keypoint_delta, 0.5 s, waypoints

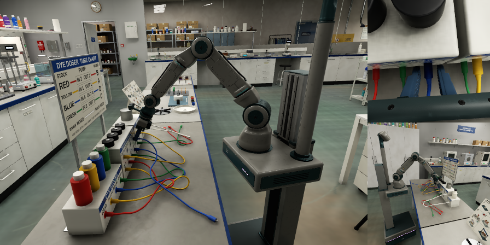R -268 476 1058, -45 89 0, 0 0 100, 28. Base. Camera 599, -1 35 94, 100 3 0

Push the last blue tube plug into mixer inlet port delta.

R505481500500499495499499504 B500500500
